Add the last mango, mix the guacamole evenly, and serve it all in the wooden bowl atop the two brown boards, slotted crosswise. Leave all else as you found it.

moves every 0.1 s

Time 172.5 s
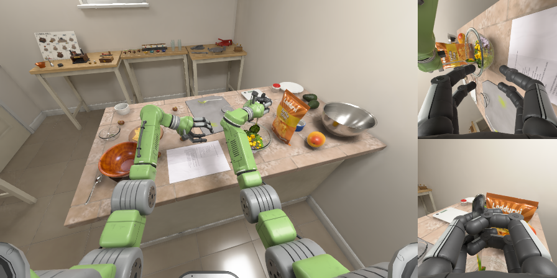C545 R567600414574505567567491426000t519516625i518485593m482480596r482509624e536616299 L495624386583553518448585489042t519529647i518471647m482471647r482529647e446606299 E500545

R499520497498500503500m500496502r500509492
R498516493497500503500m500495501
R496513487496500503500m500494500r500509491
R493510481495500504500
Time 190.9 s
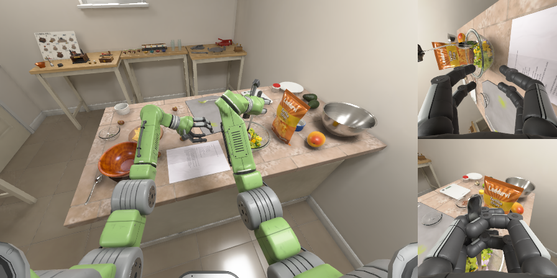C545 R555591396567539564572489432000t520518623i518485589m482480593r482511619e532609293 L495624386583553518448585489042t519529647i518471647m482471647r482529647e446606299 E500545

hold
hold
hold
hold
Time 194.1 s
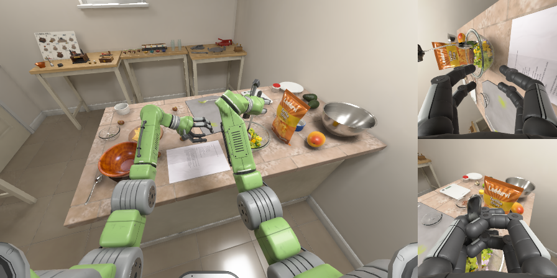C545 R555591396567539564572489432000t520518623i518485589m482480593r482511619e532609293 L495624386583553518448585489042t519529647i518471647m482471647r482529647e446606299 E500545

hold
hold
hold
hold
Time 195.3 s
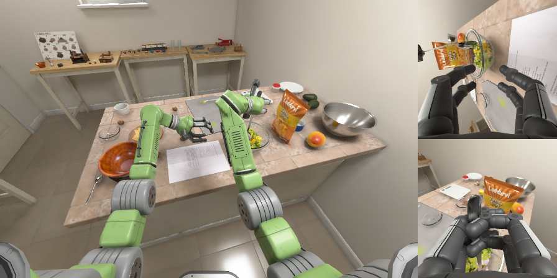C545 R555591396567539564572489432000t520518623i518485589m482480593r482511619e532609293 L495624386583553518448585489042t519529647i518471647m482471647r482529647e446606299 E500545

hold
hold
hold
hold
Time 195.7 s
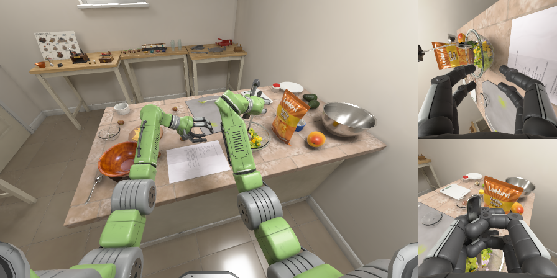C545 R555591396567539564572489432000t520518623i518486589m482480593r482511619e532609293 L495624386583553518448585489042t519529647i518471647m482471647r482529647e446606299 E500545

hold
hold
hold
hold
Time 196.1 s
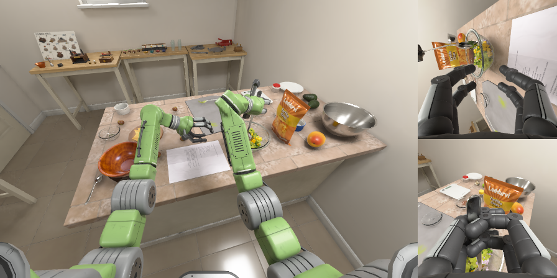C545 R555591396567539564572489432000t520518624i518485588m482480593r482511619e532609293 L495624386583553518448585489042t519529647i518471647m482471647r482529647e446606299 E500545

hold
hold
hold
hold
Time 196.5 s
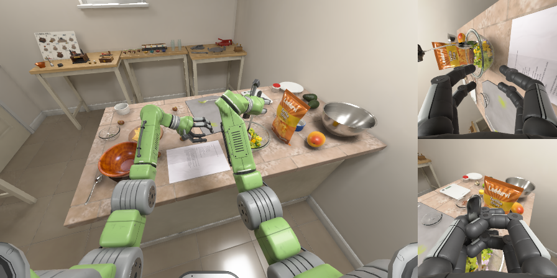C545 R555591396567539564572489432000t520518623i518485589m482480593r482511619e532609293 L495624386583553518448585489042t519529647i518471647m482471647r482529647e446606299 E500545

hold
hold
Ri500493499m500498504
hold
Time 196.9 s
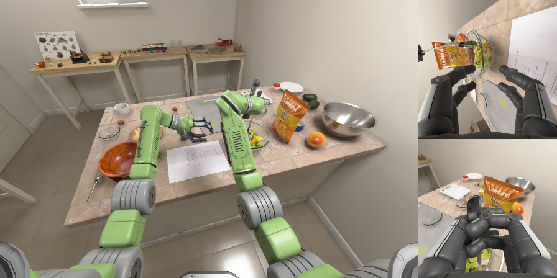C545 R555591396567539564572489432000t520518622i518486589m482480593r482511619e532609293 L495624386583553518448585489042t519529647i518471647m482471647r482529647e446606299 E500545

hold
Rm500497503
Rm500496502
hold
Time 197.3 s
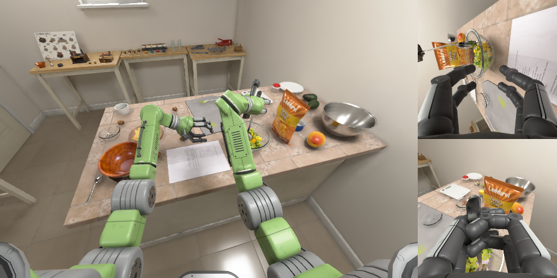C545 R555591396567539564572489432000t520519623i518485588m482480593r482511619e532609293 L495624386583553518448585489042t519529647i518471647m482471647r482529647e446606299 E500545

hold
hold
hold
hold
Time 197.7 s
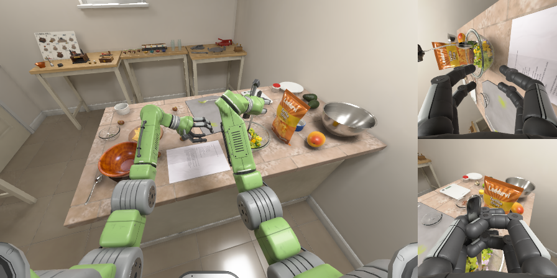C545 R555591396566539564572489432000t520519623i518486588m482480593r482511619e532609293 L495624386583553518448585489042t519529647i518471647m482471647r482529647e446606299 E500545

hold
hold
hold
hold
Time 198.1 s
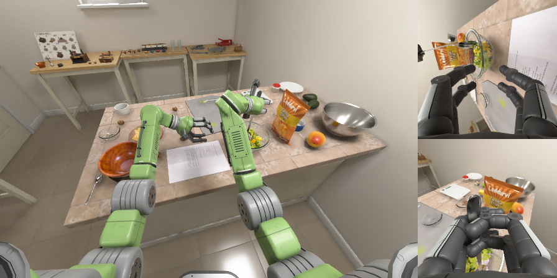C545 R555591396567539564572489432000t520518622i518486588m482480593r482511619e532609293 L495624386583553518448585489042t519529647i518471647m482471647r482529647e446606299 E500545

hold
hold
hold
hold
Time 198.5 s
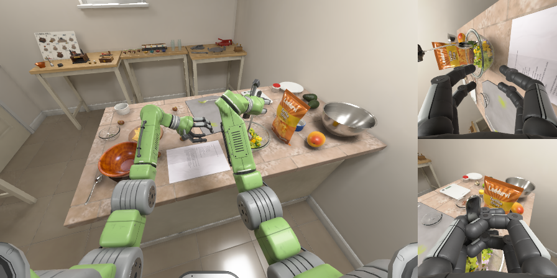C545 R555591396567539564572489432000t520519623i518485588m482480593r482511619e532609293 L495624386583553518448585489042t519529647i518471647m482471647r482529647e446606299 E500545

hold
hold
hold
hold
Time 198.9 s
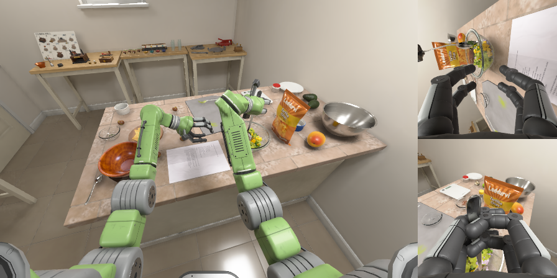C545 R555591396567539564572489432000t520519623i518486588m482480593r482511619e532609293 L495624386583553518448585489042t519529647i518471647m482471647r482529647e446606299 E500545

hold
hold
hold
hold
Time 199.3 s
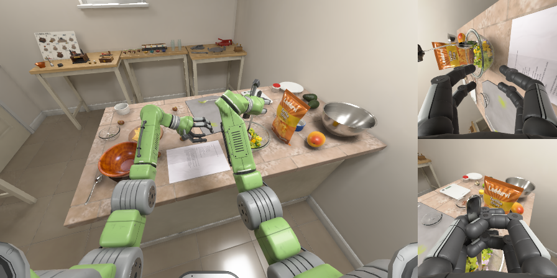C545 R555591396566539564572489432000t520518622i518486588m482480593r482511619e532609293 L495624386583553518448585489042t519529647i518471647m482471647r482529647e446606299 E500545

hold
hold
hold
hold
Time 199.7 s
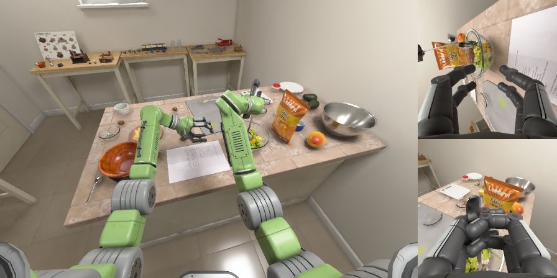C545 R555591396567539564572489432000t520519623i518485588m482480593r482511619e532609293 L495624386583553518448585489042t519529647i518471647m482471647r482529647e446606299 E500545

hold
hold
hold
hold
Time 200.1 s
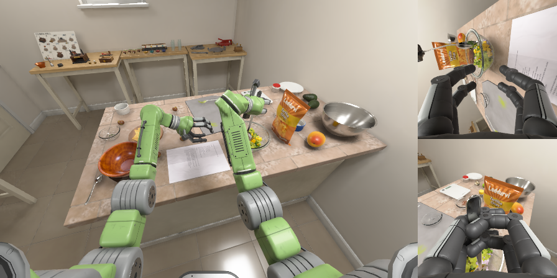C545 R555591396566539564572489432000t520519623i518486588m482480593r482511619e532609293 L495624386583553518448585489042t519529647i518471647m482471647r482529647e446606299 E500545

hold
hold
hold
hold
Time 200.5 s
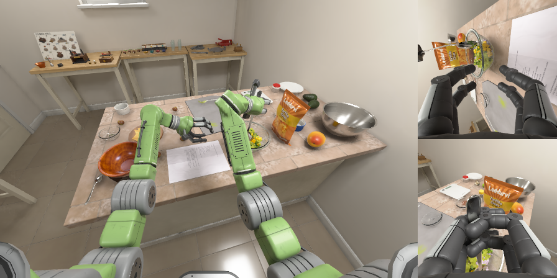C545 R555591396566539564572489432000t520518622i518486588m482480593r482511619e532609293 L495624386583553518448585489042t519529647i518471647m482471647r482529647e446606299 E500545

hold
hold
hold
hold
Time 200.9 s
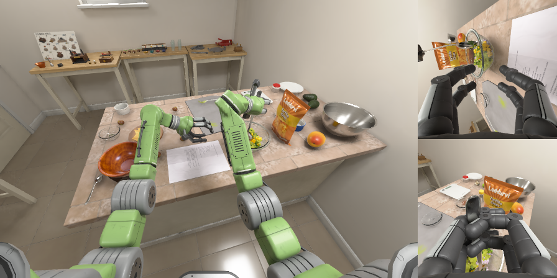C545 R555591396567539564572489432000t520519623i518485588m482480593r482511619e532609293 L495624386583553518448585489042t519529647i518471647m482471647r482529647e446606299 E500545

hold
hold
hold
hold
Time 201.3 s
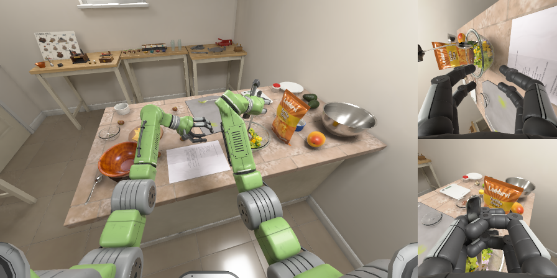C545 R555591396567539564572489432000t520519622i518486588m482480593r482511619e532609293 L495624386583553518448585489042t519529647i518471647m482471647r482529647e446606299 E500545

hold
hold
hold
hold
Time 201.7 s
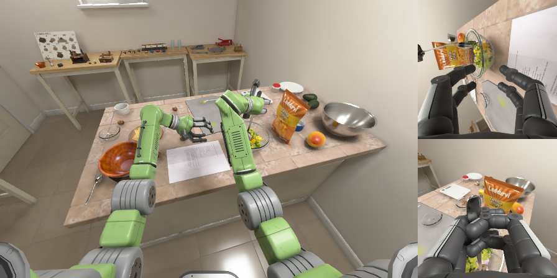C545 R555591396567539564572489432000t520519622i518486588m482480593r482511619e532609293 L495624386583553518448585489042t519529647i518471647m482471647r482529647e446606299 E500545

hold
hold
hold
hold
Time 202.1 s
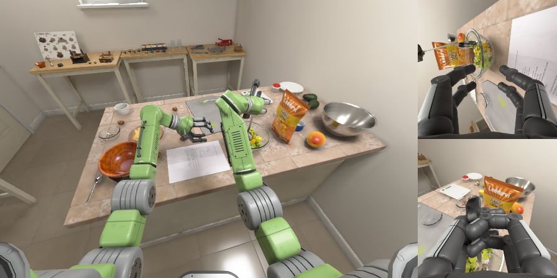C545 R555591396567539564572489432000t520519623i518485588m482480593r482511619e532609293 L495624386583553518448585489042t519529647i518471647m482471647r482529647e446606299 E500545

hold
hold
hold
hold
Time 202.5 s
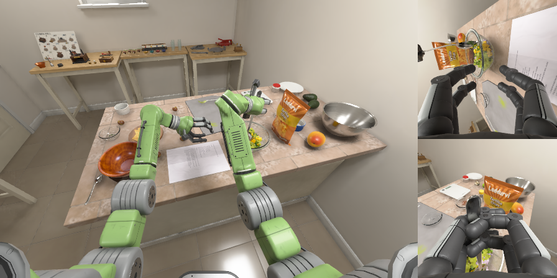C545 R555591396566539564572489432000t520519622i518486588m482480593r482511619e532609293 L495624386583553518448585489042t519529647i518471647m482471647r482529647e446606299 E500545

hold
hold
hold
hold
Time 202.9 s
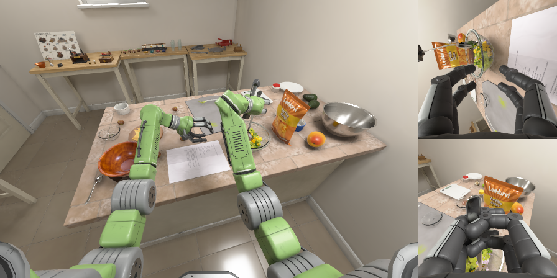C545 R555591396567539564572489432000t520519622i518486588m482480593r482511619e532609293 L495624386583553518448585489042t519529647i518471647m482471647r482529647e446606299 E500545

hold
hold
hold
hold
